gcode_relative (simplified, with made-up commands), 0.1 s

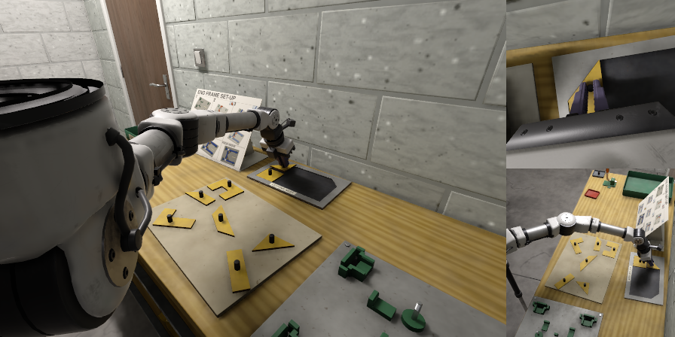R 939 347 39, 47 6 -88, 12 -99 0, 12. Base. Camera 251 -205 472, 61 64 -46, 71 -70 -3

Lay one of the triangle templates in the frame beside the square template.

G91 G1 X0.0 Y0.0 Z-1.2 A0.0 B0.0 C0.0 S0.0
